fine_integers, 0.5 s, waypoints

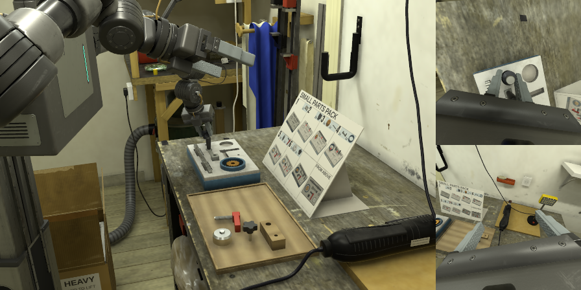R 515 -237 534, 82 37 -43, 53 -78 34, 110. L 380 573 97, 21 38 -90, 97 -18 16, 27. Camera 549 -1079 722, -7 92 -38, 100 6 -4
51499,-23653,53404,-24222,-10453,-16690,11000,38034,57342,9723,-22164,-19116,-6249,2699

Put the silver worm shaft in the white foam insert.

51457,-23706,53407,-24224,-10442,-16694,11000,37757,57248,9436,-22172,-19114,-6264,0
